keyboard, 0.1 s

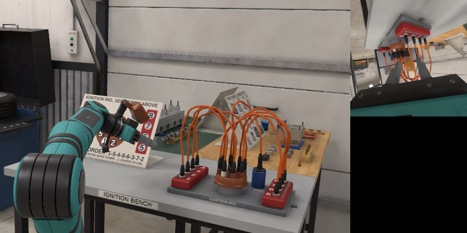R -66 352 1357, 83 44 33, -37 0 93, 40. Base. Camera 539, 1 18 98, 100 -5 0

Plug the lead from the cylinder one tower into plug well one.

-
